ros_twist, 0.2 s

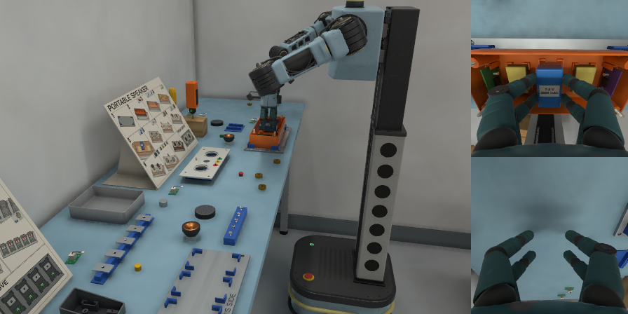R 382 -333 79, 13 0 -99, 4 100 0, 46, tips 19 -31 131, 19 31 131, -19 31 131, -19 -31 131. L 345 -21 63, 0 0 -100, 0 -100 0, 31, tips 19 23 130, 19 -23 131, -19 -23 131, -19 24 131. Base. Camera 113 1586 597, 21 -90 -39, -97 -22 -1

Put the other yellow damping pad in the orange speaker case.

right_twist: {linear: {x: 0.000, y: 0.000, z: 0.000}, angular: {x: 0.00, y: 0.00, z: 0.00}}
right_gripper: {position: 0.046}
right_thumb: {thumb_x: 0.000, thumb_y: 0.000, thumb_z: 0.000}
right_index: {index_x: 0.000, index_y: 0.000, index_z: 0.000}
right_middle: {middle_x: 0.000, middle_y: 0.000, middle_z: 0.000}
right_ring: {ring_x: 0.000, ring_y: 0.000, ring_z: 0.000}
left_twist: {linear: {x: 0.001, y: -0.008, z: -0.034}, angular: {x: 0.00, y: 0.00, z: 0.00}}
left_gripper: {position: 0.016}
left_thumb: {thumb_x: 0.000, thumb_y: 0.000, thumb_z: 0.000}
left_index: {index_x: 0.000, index_y: 0.000, index_z: 0.000}
left_middle: {middle_x: 0.000, middle_y: 0.000, middle_z: 0.000}
left_ring: {ring_x: 0.000, ring_y: 0.000, ring_z: 0.000}
cmd_vel: {linear: {x: 0.000, y: 0.000}, angular: {z: 0.00}}
